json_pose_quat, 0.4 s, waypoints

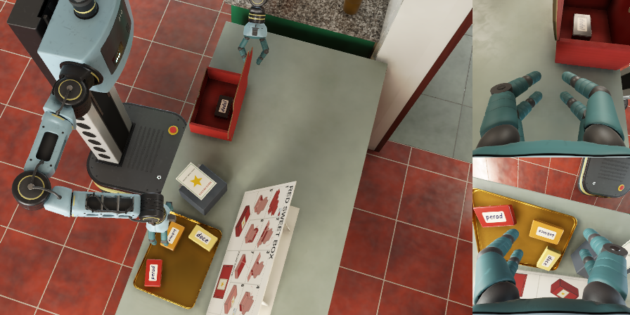R 349 -462 117, 0 1 -100, -14 99 1, 96, tips 19 -56 131, 19 56 131, -19 56 131, -19 -56 131. L 487 216 54, 8 -73 -68, -99 -11 0, 30, tips 18 23 131, 19 -23 131, -19 -23 131, -19 23 131. Base. Camera 657 -760 1685, -8 34 -94, 97 23 0
{"right": {"position": [0.349, -0.462, 0.117], "rotation": [0.002, 0.072, -0.997, -0.005], "gripper": 0.096, "thumb": [0.019, -0.056, 0.131], "index": [0.019, 0.056, 0.131], "middle": [-0.019, 0.056, 0.131], "ring": [-0.019, -0.056, 0.131]}, "left": {"position": [0.487, 0.216, 0.054], "rotation": [0.267, 0.682, -0.613, 0.295], "gripper": 0.030, "thumb": [0.018, 0.023, 0.131], "index": [0.019, -0.023, 0.131], "middle": [-0.019, -0.023, 0.131], "ring": [-0.019, 0.023, 0.131]}, "base": [0.000, 0.000, 0.000]}

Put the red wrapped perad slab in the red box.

{"right": {"position": [0.346, -0.568, 0.110], "rotation": [0.002, 0.089, -0.996, -0.002]}, "left": {"position": [0.487, 0.216, 0.055]}}
